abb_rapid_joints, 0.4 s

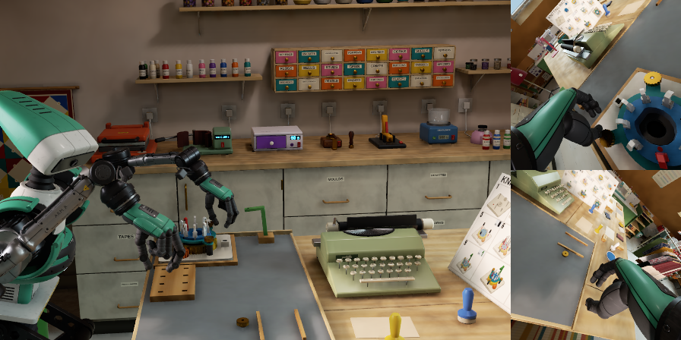R joints 133 97 -80 117 87 -95 28, 418 -429 203, -1 1 -100, 99 -16 -1, 30, tips 15 24 124, 24 69 125, 7 69 125, -10 40 66, -21 39 60. L joints 111 65 -86 112 80 -67 30, 555 203 83, 0 0 -100, -94 35 0, 20, tips 11 -32 123, 24 -68 125, 7 -67 124, -10 -43 56, -22 -42 51. Torso joints 167. Base. Camera 527 -1713 701, 7 97 -23, 100 -8 -2
T_ROB_R: MoveAbsJ [132.9,96.6,-80.3,116.8,87.3,-95.0,27.8], vmax, fine, tool0;
T_ROB_R: g_MoveTo 29.7;
T_ROB_R: Set_thumb [15.0,24.2,124.1];
T_ROB_R: Set_index [24.0,68.7,125.2];
T_ROB_R: Set_middle [6.6,69.0,125.1];
T_ROB_R: Set_ring [-10.0,40.5,66.1];
T_ROB_R: Set_little [-21.0,39.0,59.6];
T_ROB_L: MoveAbsJ [111.2,64.8,-85.6,112.0,80.1,-66.9,29.8], vmax, fine, tool0;
T_ROB_L: g_MoveTo 20.5;
T_ROB_L: Set_thumb [11.0,-32.5,122.7];
T_ROB_L: Set_index [23.6,-68.5,125.3];
T_ROB_L: Set_middle [6.7,-67.4,124.3];
T_ROB_L: Set_ring [-10.4,-42.9,55.8];
T_ROB_L: Set_little [-21.8,-41.8,51.0];
Set_torso [166.7];
Set_base [0.0,0.0,0.0];

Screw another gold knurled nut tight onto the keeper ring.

T_ROB_R: g_MoveTo 29.2;
T_ROB_R: Set_thumb [14.8,24.3,124.1];
T_ROB_R: Set_index [24.1,68.8,125.2];
T_ROB_R: Set_middle [6.5,68.6,125.2];
T_ROB_R: Set_ring [-10.0,40.7,66.1];
T_ROB_R: Set_little [-20.7,39.1,59.8];
T_ROB_L: MoveAbsJ [111.2,64.3,-85.5,113.1,79.4,-67.1,31.6], vmax, fine, tool0;
T_ROB_L: g_MoveTo 25.9;
T_ROB_L: Set_thumb [17.7,-26.6,124.3];
T_ROB_L: Set_index [23.6,-67.9,125.3];
T_ROB_L: Set_middle [6.7,-67.3,124.4];
T_ROB_L: Set_ring [-10.7,-43.2,55.6];
T_ROB_L: Set_little [-21.4,-41.8,51.0];
Set_base [-0.1,-0.1,0.0];
